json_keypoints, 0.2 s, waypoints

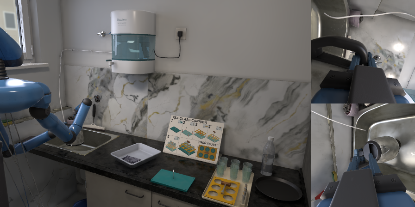R 644 -35 209, 28 68 -67, 17 -73 -67, 34. L 649 93 119, 97 23 0, -1 5 100, 23. Base. Camera -991 -1300 810, 92 32 -23, 33 -94 2
{"right": {"points": [611.0, -117.2, 289.8, 639.6, -15.6, 226.9, 648.6, -54.6, 190.9]}, "left": {"points": [531.7, 65.6, 118.5, 648.3, 93.7, 140.5, 648.9, 91.8, 97.3]}, "base": [0.0, 0.0, 0.000]}

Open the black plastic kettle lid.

{"right": {"points": [633.7, -111.7, 257.8, 661.6, -10.0, 194.5, 670.6, -49.1, 158.6]}, "left": {"points": [549.8, 62.3, 119.1, 666.6, 89.7, 129.1, 666.9, 88.5, 109.1]}, "base": [0.1, 0.0, 0.000]}
